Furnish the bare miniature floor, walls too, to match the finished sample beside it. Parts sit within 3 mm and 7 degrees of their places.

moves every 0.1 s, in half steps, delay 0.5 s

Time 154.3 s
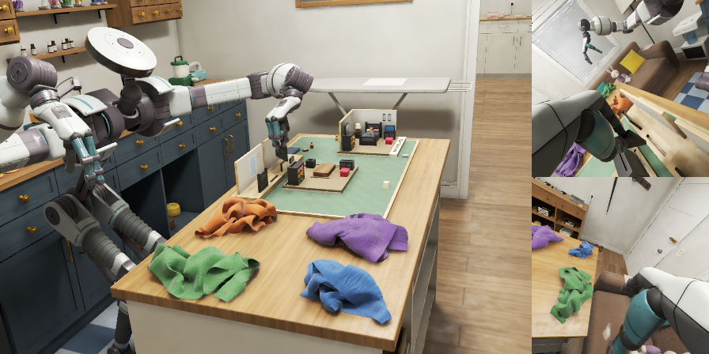C520 R385593534501600500567499426119t521486652i530630654m506630655e270599568 L505629682506597476557516580000t520453652i527432655m508444579e488599820

L516502496493436499500e501500497
L516504496493434499500t508479492i502521491e510508485
Re500500500 L518504492493432499500e519502469
L520504491494428497500e529496449
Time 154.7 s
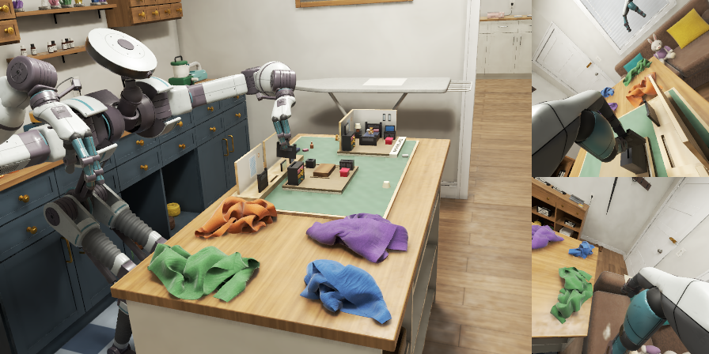C520 R384593534501600500567499426119t521486652i530630654m506630655e271600568 L509628682515596478508521597000t521453652i526432655m508444579e482595829

L520500491493424495500e537494431
L518506492494420497500e545498413
L522506490495420496500e549494395
L522506490496420493500e548488380
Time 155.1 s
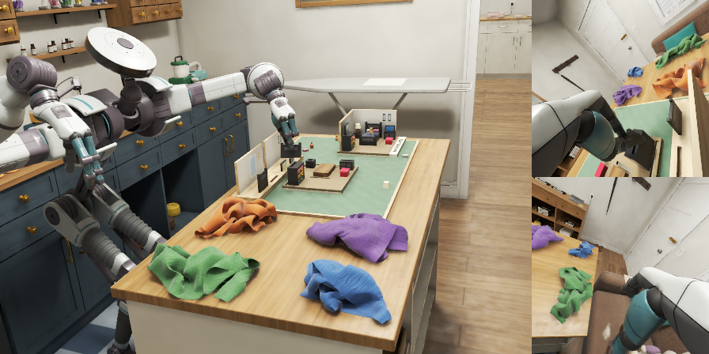C520 R384593534501600500567499426119t521486652i530630654m506630655e271600568 L513629681523596483458526587000t521453653i525432655m508444579e483594827

L522508490498420492500e544490368
L522508490498420492500e536486363
L521510488499420494500e525456360
L519510489501428493500e512424374
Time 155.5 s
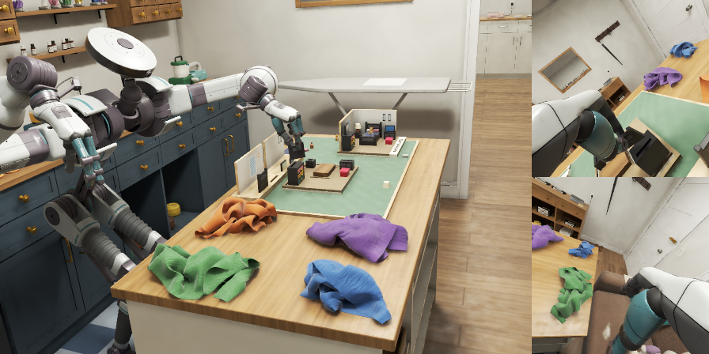C520 R384593534501600499567499426119t521486652i530630654m506630655e270599568 L517629680530595491423529557000t522454653i525432655m508444579e489593816

L517508490502440492500e493388389
L515506494503448494500e480378399
L518508495502442495500e469378387
L521514493502432495500e459390365
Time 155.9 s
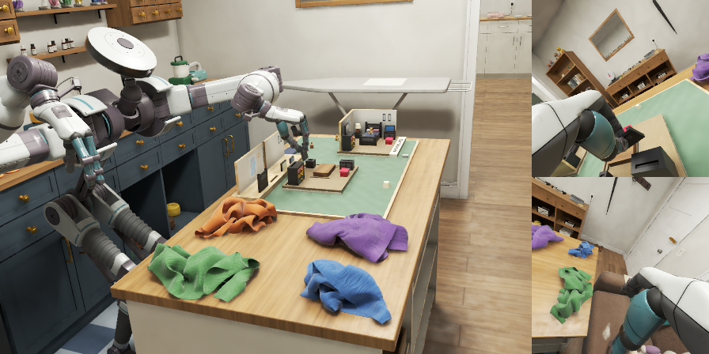C520 R385593534501600499567499426119t521486652i530630654m506630655e270599568 L522630679534594505406533505000t522454653i525432655m508444579e498591792

L525518491503424494500e454414352
L524522489503424494500e454444356
L522524490504430495500e458472368
L518524495504438495500e464492385
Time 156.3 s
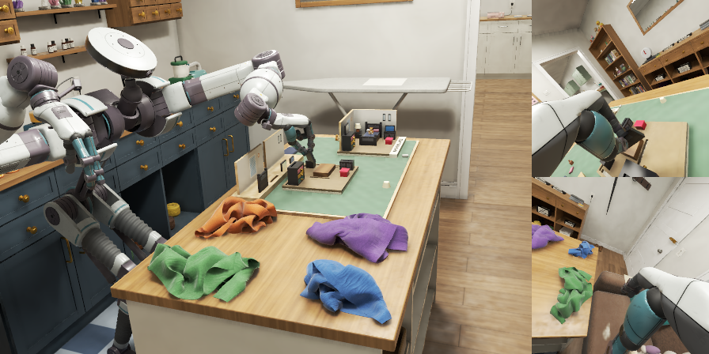C520 R385593534501600499567499426119t521486652i530630654m506630655e270599568 L526632678532593519415537463000t522454653i525432655m508444579e497571770

L514528497503454496500e476508415
L510530497503470496500e488518441
L505530497502484499500e496520463
L502522499
